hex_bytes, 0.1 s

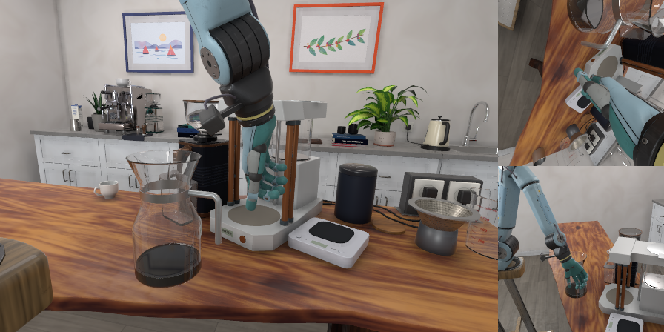R 81 138 438, 79 62 -2, -48 63 61, 0, tips 64 96 80, 23 80 105, 4 84 112, -14 78 106, -31 69 91. Camera 345, 1 22 97, 100 -3 0

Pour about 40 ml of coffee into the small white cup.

85D8238667618C2901FFF800800800800800800800800800800800800800800800
